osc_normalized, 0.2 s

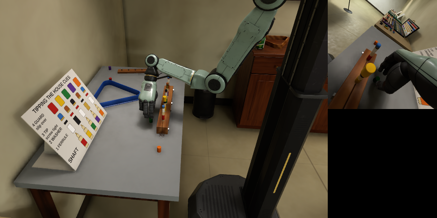R 525 -72 58, 0 0 -100, 17 99 0, 30, tips 19 31 148, 31 80 150, 8 80 150, -13 48 80. Base. Camera 389 950 767, 6 -83 -55, -100 -7 1

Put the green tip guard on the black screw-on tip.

[0.001, -0.002, -0.010, 0.000, 0.000, 0.015, 0.48, 0.000, 0.000, 0.000, 0.000, 0.000, 0.000, 0.000, 0.000, 0.000, 0.000, 0.000, 0.000, 0.000, 0.000, 0.000]
